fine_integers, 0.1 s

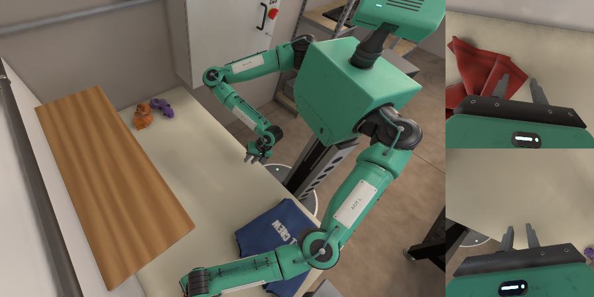R 368 -24 915, 28 -11 -95, 88 -36 30, 27. L 797 399 806, 27 7 -96, 25 -97 0, 47. Base. Camera 726 430 1776, -24 -53 -81, -94 35 5
36827,-2430,91477,23852,16104,2536,2670,79691,39881,80602,-30531,-3919,-4260,4678,0,0,0

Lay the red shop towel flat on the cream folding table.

36811,-2423,91484,23855,16105,2539,2670,79762,39920,80366,-30532,-3915,-4259,4678,0,4,-6
